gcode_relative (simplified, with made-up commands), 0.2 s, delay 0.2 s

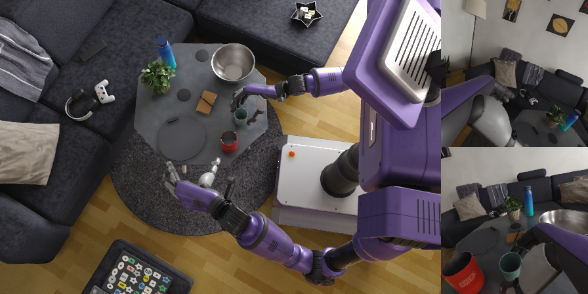R 587 -217 537, 40 57 -72, 83 -56 0, 86, tips 27 26 218, 37 137 220, 7 139 219, -22 136 213, -48 142 191. L 738 180 883, 19 -79 -58, -97 -25 2, 168, tips 26 18 216, 37 -182 218, 7 -183 219, -22 -184 213, -49 -181 180. Camera 496 531 2266, 10 -30 -95, -99 -16 -5

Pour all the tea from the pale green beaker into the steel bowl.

T1 G91 G1 X0.7 Y-0.2 Z0.0 A0.0 B0.0 C0.0 S77.6
T1 M100 (thumb) 0.3 3.5 0.0
T1 M100 (index) 0.0 -2.7 0.0
T1 M100 (middle) 0.0 -3.5 0.0
T2 G91 G1 X-0.1 Y0.0 Z0.0
